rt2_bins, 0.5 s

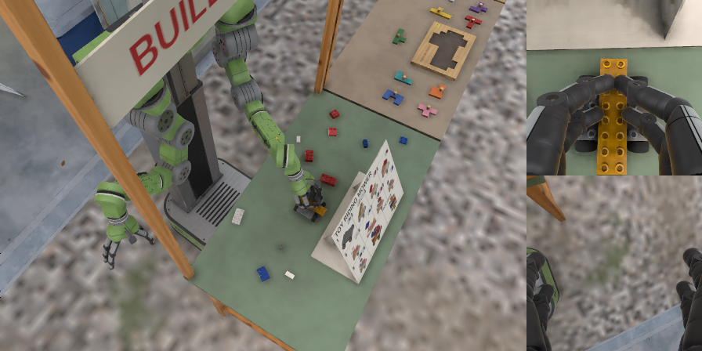R 158 -502 144, 20 -28 -94, -20 -95 24, 126, tips 18 -74 147, 18 74 147, -18 74 147, -18 -74 147. L 538 46 64, 56 2 -83, 4 -100 0, 0, tips 18 6 146, 18 -7 146, -18 -18 146, -18 16 147. Base. Camera 759 -557 1387, -29 39 -87, 80 60 0

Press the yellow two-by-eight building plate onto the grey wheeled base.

0 127 128 128 128 128 128 0 128 128 128 128 128 128 128 128 128 128 128 128 127 128 116 127 128 128 255 128 128 128 128 128 128 128 128 128 128 128 128 128 128 128
